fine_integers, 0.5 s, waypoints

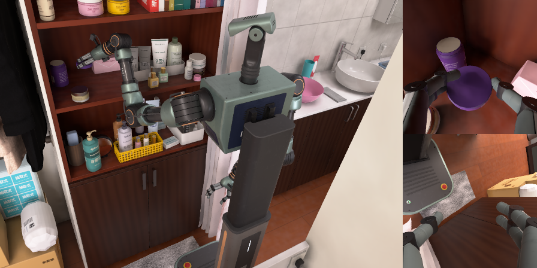R 189 -43 745, 0 63 -77, 32 73 60, 84, tips 0 -51 145, 12 49 147, -12 50 147. L 668 451 1418, 60 56 -57, 61 -78 -11, 56, tips 0 41 145, 12 -22 145, -12 -42 147. Camera -773 709 2120, 67 -43 -61, -48 -87 8
18886,-4344,74496,-4599,-28269,-10103,8357,0,-5110,14548,1152,4928,14663,-1151,4984,14691,66835,45050,141817,-23700,-7452,-11672,5631,0,4134,14535,1151,-2226,14482,-1152,-4189,14675

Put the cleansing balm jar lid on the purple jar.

18884,-4295,74497,-4596,-28274,-10101,8455,0,-5156,14539,1151,5055,14656,-1152,5023,14689,69129,51605,143296,-23401,-7818,-11553,4148,0,2849,14407,1152,-2249,14462,-1152,-2362,14465
